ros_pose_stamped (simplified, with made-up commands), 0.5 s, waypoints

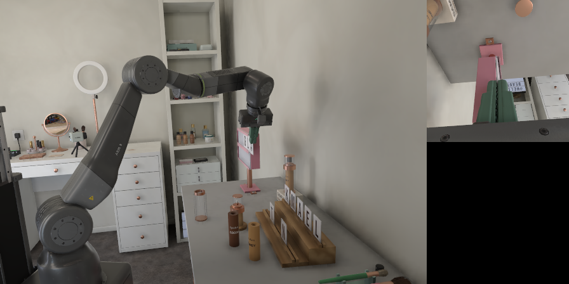R 525 468 246, -12 43 -89, -96 -28 0, 1. Base. Camera 552 -657 457, -15 97 -19, 99 14 -5
pose: {position: {x: 0.5255, y: 0.4681, z: 0.2462}, orientation: {x: -0.780, y: 0.583, z: 0.183, w: 0.139}}
gripper: {position: 0.0007}
base: {forward: 0.0000, left: 0.0000, turn_left: 0.000}

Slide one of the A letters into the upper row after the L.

pose: {position: {x: 0.5155, y: 0.5021, z: 0.2460}, orientation: {x: -0.780, y: 0.583, z: 0.183, w: 0.139}}
gripper: {position: 0.0000}
base: {forward: -0.0001, left: -0.0002, turn_left: 0.000}
